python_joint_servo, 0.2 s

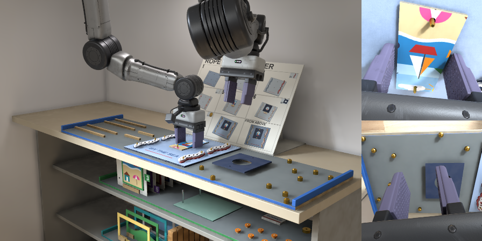R joints -39 33 -10 140 24 -107 22, 106 -283 217, -26 -5 -97, -17 99 0, 36. L joints 9 14 -72 88 13 -78 70, 228 11 27, 1 0 -100, -2 100 0, 65. Torso joints 685. Base. Camera -747 -977 415, 67 71 -22, 72 -69 0
right.servo_j([-0.676, 0.580, -0.181, 2.440, 0.411, -1.868, 0.391])
right.gripper.move(0.036)
left.servo_j([0.160, 0.250, -1.254, 1.538, 0.227, -1.358, 1.225])
left.gripper.move(0.065)
torso.move(0.685)
base.move(0.000, 0.000, 0.000)

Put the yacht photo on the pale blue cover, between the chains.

left.gripper.move(0.072)
